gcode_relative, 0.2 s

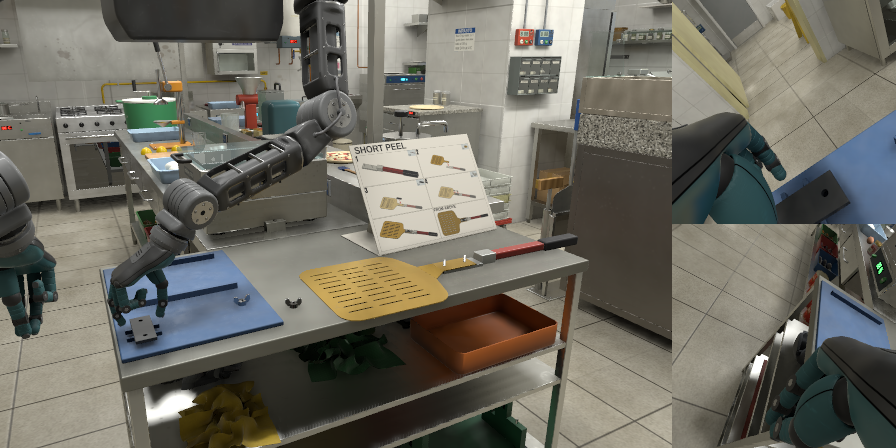R 321 -386 135, 18 -3 -98, -93 31 -18, 0, tips 15 42 125, 24 51 126, 7 51 125, -10 41 61. L 196 -215 50, 0 1 -100, 10 100 1, 32, tips 15 -14 124, 15 -79 125, 6 -44 74, -10 -40 66. Base. Camera 1094 -365 484, -81 51 -30, 53 85 -1

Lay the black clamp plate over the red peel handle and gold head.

T2 G91 G1 X0.2 Y-0.1 Z-12.9 A0.0 B0.0 C0.3 S32.2
